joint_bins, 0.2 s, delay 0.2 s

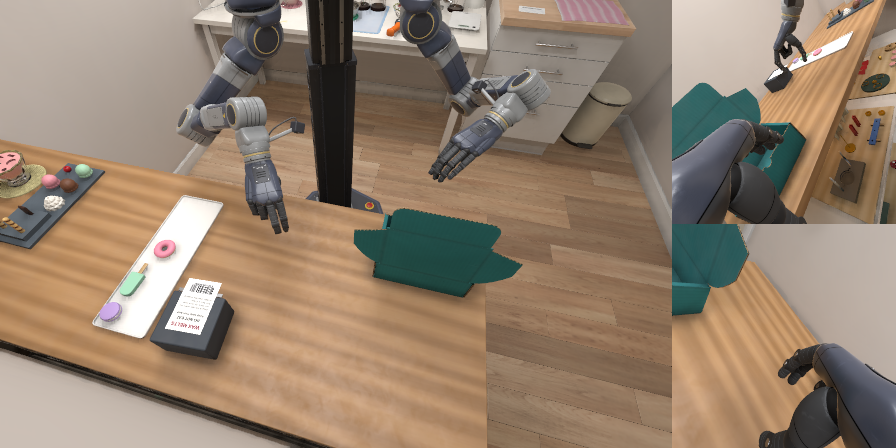R joints 68 48 -77 119 34 -79 30, 479 -223 118, 12 3 -99, 99 7 12, 63, tips 15 8 124, 24 86 126, 6 86 126, -10 41 66, -21 39 60. L joints 73 43 -57 104 89 -93 -51, 418 220 135, 10 -26 -96, -35 89 -27, 96, tips 15 12 123, 21 -106 124, 4 -106 125, -13 -107 122, -28 -104 102. Torso joints 591. Base. Camera 955 -162 712, -58 9 -81, 17 98 -1

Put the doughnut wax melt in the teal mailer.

148 131 133 118 143 132 109 168 128 128 128 128 128 128 128 128 128 128 128 128 128 128 128 128 128 128 128 128 128 128 255 128 128 128 128 128 128 128 128 128 128 128 128 128 128 128 128 128 128 128
